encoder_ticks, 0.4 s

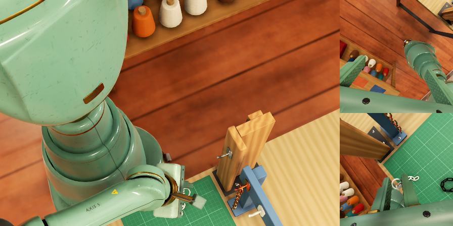R joints 67 26 -91 97 -133 63 21, 438 -3 130, 16 42 -89, 62 -75 -24, 20. L joints 20 110 -4 122 151 -113 65, 291 422 422, 0 0 -100, 0 -100 0, 110. Torso joints 497. Base. Camera 629 -251 1306, -28 28 -92, 72 69 -1
2810,2349,1008,3156,531,2766,2282,20,2274,3305,2005,3433,3771,767,2789,110,497,0,0,2048

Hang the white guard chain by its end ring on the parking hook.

2775,2484,1093,3304,590,2554,2142,12,2273,3305,2005,3433,3771,767,2789,110,497,0,0,2048
